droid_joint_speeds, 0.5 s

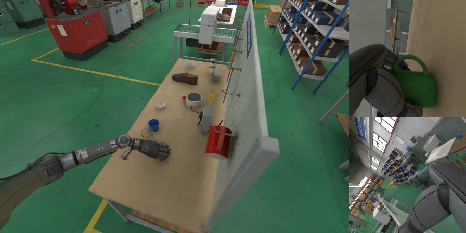R joints 75 1 108 18 -88 100, 693 85 804, 31 95 -5, 95 -32 -1, 114, tips 18 -13 147, 25 124 148, 5 125 149, -15 125 145, -33 123 122. L joints -4 47 81 -77 35 62, 581 583 53, 69 21 -70, -44 88 -17, 72, tips 18 -10 148, 26 -98 149, 5 -100 149, -15 -100 145, -33 -95 130. Torso joints 874. Camera 415 81 885, 32 63 -71, 89 -45 0

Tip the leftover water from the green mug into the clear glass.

[0.00, 0.00, 0.00, 0.00, 0.00, 0.00, 0.00, 0.000, 0.000, 0.000, 0.000, 0.000, 0.000, 0.000, 0.000, 0.000, 0.000, 0.000, 0.000, 0.000, 0.000, 0.000, -0.13, 0.23, 0.16, 0.25, -0.09, 0.30, 0.51, 0.000, 0.000, 0.000, 0.000, 0.000, 0.000, 0.000, 0.000, 0.000, 0.000, 0.000, 0.000, 0.000, 0.000, 0.000, 0.000]
